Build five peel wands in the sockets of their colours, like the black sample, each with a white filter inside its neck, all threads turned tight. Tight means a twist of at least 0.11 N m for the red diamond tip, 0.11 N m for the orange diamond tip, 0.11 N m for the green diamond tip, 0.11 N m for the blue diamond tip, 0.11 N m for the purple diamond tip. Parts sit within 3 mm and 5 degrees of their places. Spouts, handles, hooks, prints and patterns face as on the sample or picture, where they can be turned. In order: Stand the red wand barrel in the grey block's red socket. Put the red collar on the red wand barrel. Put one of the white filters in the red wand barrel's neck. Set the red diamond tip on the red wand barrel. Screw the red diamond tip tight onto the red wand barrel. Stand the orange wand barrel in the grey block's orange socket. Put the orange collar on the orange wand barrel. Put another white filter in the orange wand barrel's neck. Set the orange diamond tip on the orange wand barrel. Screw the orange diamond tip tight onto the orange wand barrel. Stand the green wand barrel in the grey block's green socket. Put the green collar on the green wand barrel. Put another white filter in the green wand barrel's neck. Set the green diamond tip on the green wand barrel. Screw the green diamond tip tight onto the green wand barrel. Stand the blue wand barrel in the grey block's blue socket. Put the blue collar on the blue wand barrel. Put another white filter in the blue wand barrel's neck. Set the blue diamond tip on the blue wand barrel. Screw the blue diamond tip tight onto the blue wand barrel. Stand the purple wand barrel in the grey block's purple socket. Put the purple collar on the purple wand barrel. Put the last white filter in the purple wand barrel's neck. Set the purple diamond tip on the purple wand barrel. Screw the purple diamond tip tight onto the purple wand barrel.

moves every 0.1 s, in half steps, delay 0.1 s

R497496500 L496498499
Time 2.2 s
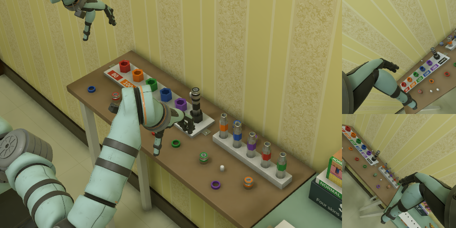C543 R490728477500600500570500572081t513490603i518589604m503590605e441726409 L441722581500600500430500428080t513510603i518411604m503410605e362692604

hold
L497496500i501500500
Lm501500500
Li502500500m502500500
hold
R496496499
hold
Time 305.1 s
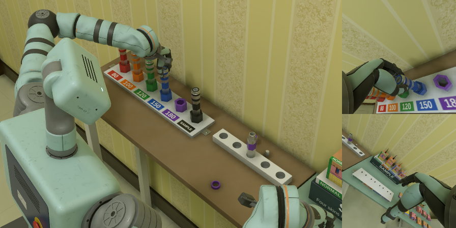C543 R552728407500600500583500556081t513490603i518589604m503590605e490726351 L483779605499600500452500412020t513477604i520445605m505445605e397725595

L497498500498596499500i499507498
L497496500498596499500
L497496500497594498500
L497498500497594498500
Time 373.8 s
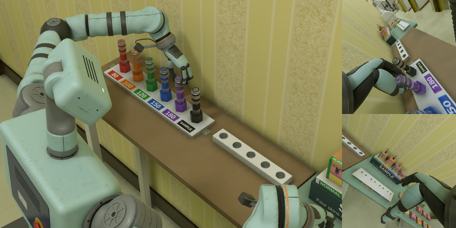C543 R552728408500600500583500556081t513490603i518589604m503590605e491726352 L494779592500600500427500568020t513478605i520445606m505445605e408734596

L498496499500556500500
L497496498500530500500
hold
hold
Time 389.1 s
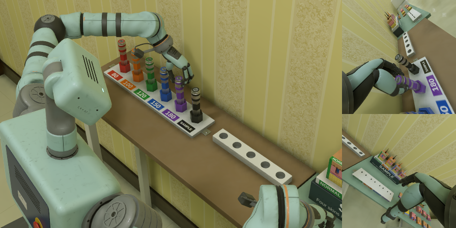C543 R552728408500600500583500556081t513490603i518589604m503590605e490726352 L494780592499600501414499552020t514478604i520444605m505444605e402730595

L500496497498588499500
L500496497500566500500t499490498
L498496496500538500500
hold
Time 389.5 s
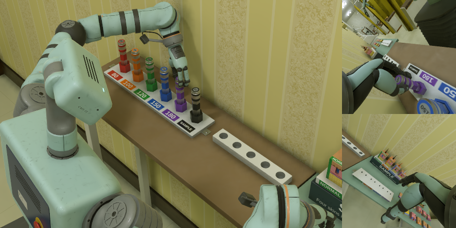C543 R552728408500600500583500556081t513490603i518589604m503590605e490726351 L495780592501600500458501591020t513478604i520445605m505444605e416735595

hold
L497496500
Lt499491498i499505499m500504499
L498496499500498500500t500497500i500502500m500501500
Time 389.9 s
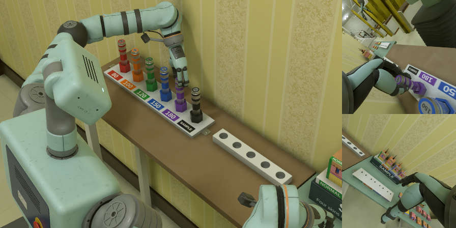C543 R552728407500600500583500556081t513490603i518589604m503590605e490726351 L495780591501600500460501592020t513478605i520445605m505444605e418736594

L498496499500496500500t500501500i500499500m500499500
L497496500500492500500t500501500i500499500
L497498500500486500500t500502500i500498500m500498500
L497498498500466500500t500502500i500498500m500498500
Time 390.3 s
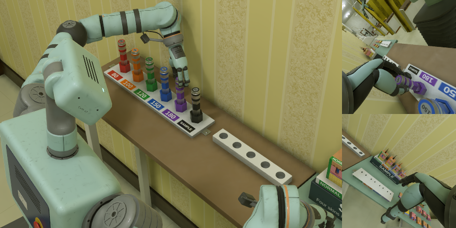C543 R552728407500600500583500556081t513490603i518589604m503590605e490726351 L495779592500600500455500590024t513480605i520443606m505443605e417735594

L497498498500444500500t500504500i500496500m500496500
L496496499500422500500
L497496500500404500500e437462500
L497498500500394500500
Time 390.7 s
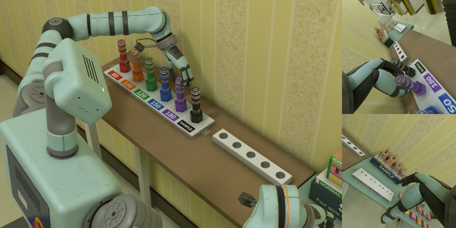C543 R552728408500600500583500556081t513490603i518589604m503590605e490726351 L495780591500600500419499558031t513483605i520439606m505439606e407733596

L497498500500394500500
L497498498500396500500
L500498497500396500500
L500496500501396498500
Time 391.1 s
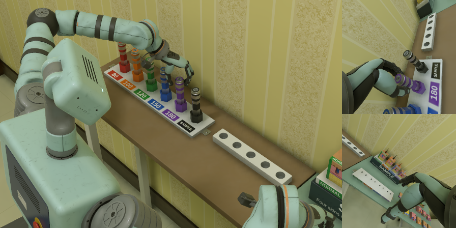C543 R552728407500600500583500556081t513490603i518589604m503590605e490726352 L494780591499600500400499493032t513483605i520439606m505439606e399724594

L499496502501394498500
L499496502501390498500
L500496500503390500500
L500496500503392502500
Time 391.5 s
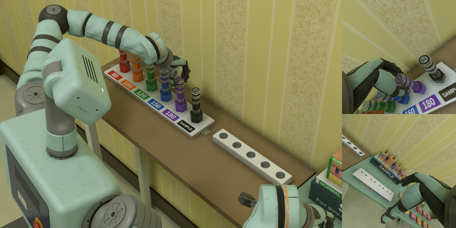C543 R552728408500600500583500556081t513490603i518589604m503590605e490726352 L494780591501600499444499417032t513483605i520439606m505439606e408721594

L499496502503394502500
L497494500503410502500
L497494500502432501500
L497496500502460501500
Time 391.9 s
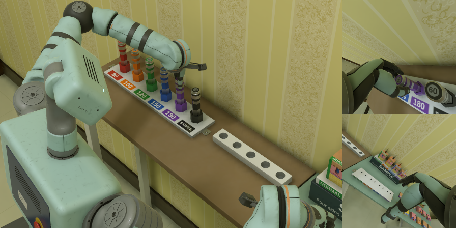C543 R552728407500600500583500556081t513490603i518589604m503590605e490726352 L495780591501600500506500400032t513483605i520439606m505439606e426716589

hold
hold
L497498500499500502500
hold
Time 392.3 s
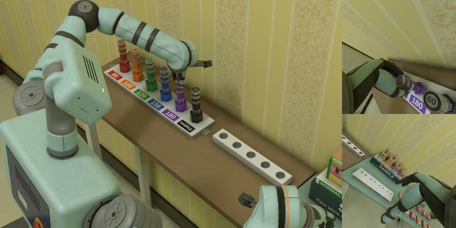C543 R552728407500600500583500556081t513490603i518589604m503590605e490726351 L495779591500600501524501403032t513483605i520439606m505439606e431714587

hold
L498498499498502499500t500496500i500503500m500502500
L496498499498506499500t500492500i500506500m500505500
L496496499500510500500m500505500
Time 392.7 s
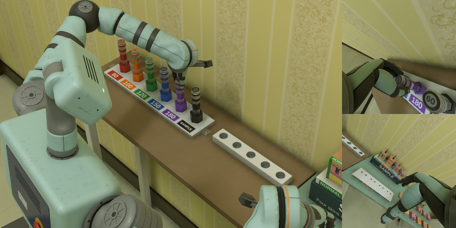C543 R552728407500600500583500556081t513490603i518589604m503590605e490726351 L495780591500600500523500403029t513482605i520440606m505439606e431714587

L497496500501516498500t500494500i500506500m500506500
L496498502501530498500t500500499i499502500m500506500
L497498500500550500500t500497499i499503499m500501499
L497498500499576502500t500492498i499503499m500501499
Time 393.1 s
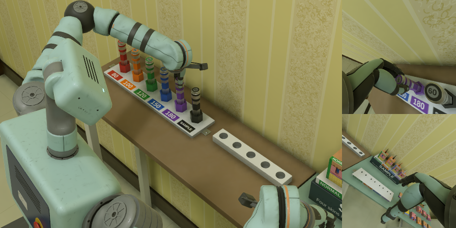C543 R552728407500600500583500556081t513490603i518589604m503590605e490726351 L495779591500600501504501400022t513479605i520444606m505445606e427716589

L496498502498598499500t500487497i499505498m500502498e418524525
L496498502498606499500t500486496i499506498m500505498
L496498499498608499500
L497498500498610499500t500488497i499507499
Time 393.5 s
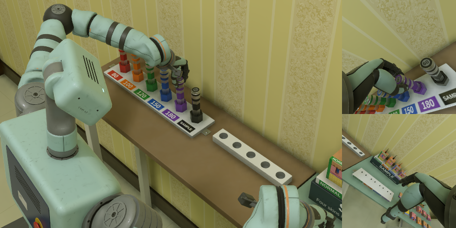C543 R552728407500600500583500556081t513490603i518589604m503590605e490726352 L495780591499600500445500417020t513477605i520444605m505444605e411720594

L497498500498610499500
L497498500498608499500
L499498502498604499500
L499498502497604498500
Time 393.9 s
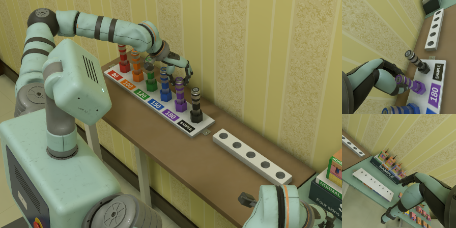C543 R552728407500600500583500556081t513490603i518589604m503590605e491726352 L494780591499600501400499494020t513477604i520444606m505444605e399724594

L499498502497608498500
L500498500497610498500
L498496499497606500500
L498496499497588500500
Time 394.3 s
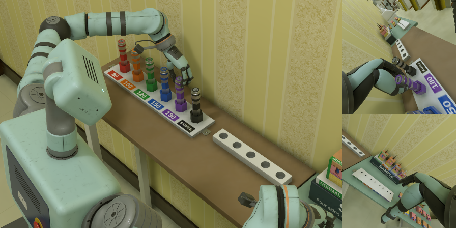C543 R552728408500600500583500556081t513490603i518589604m503590605e491726352 L494780592500600500426500568020t513477604i520444606m505444605e406732596

L500496497498566499500e562510492
L498496496500538500500
hold
hold
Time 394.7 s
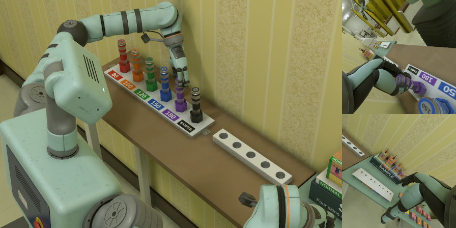C543 R552728407500600500583500556081t513490603i518589604m503590605e490726351 L495780591500600499460501592020t513477605i520444606m505444605e418735594

hold
L497496500500498500500t500491498i499506498m500504499
L497496500500494500500t500496499i500502499m500502499
L497498500500490500500t500501500i500499500m500499500
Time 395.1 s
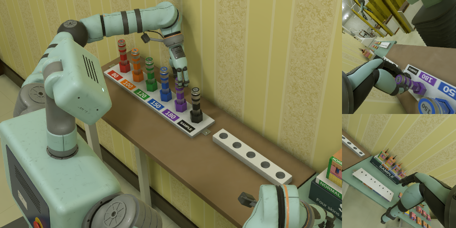C543 R552728408500600500583500556081t513490603i518589604m503590605e490726351 L495780591500600499459501591020t513477605i520444606m505444605e418735594

L498498499500484500500t500501500
L497496498500466500500t500502500i500498500m500498500
L497496500500444500500t500502500i500497500m500497500
L497498500500422500500t500505500i500494500m500494500
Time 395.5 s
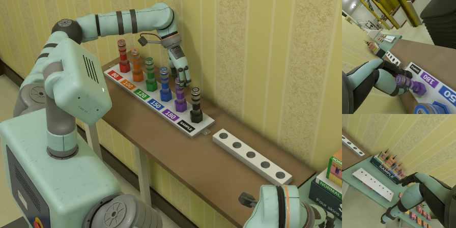C543 R552728407500600500583500556081t513490603i518589604m503590605e490726351 L495780591500600500441500581024t512479605i520442606m505442605e414734595

L496498499500408500500m500496500
L496496499501402498500t500503500i500498500m500498500
L498496499501402498500e465452493
L500498497498402499500i500501499
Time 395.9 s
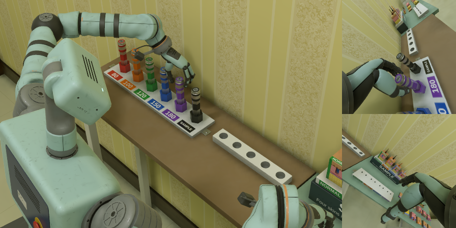C543 R552728408500600500583500556081t513490603i518589604m503590605e490726351 L494780592499600501403499524032t512483605i520437606m505438605e401728595

L500496497498400499500
L500498500500400500500
L500496503503400500500
L499496502503398500500
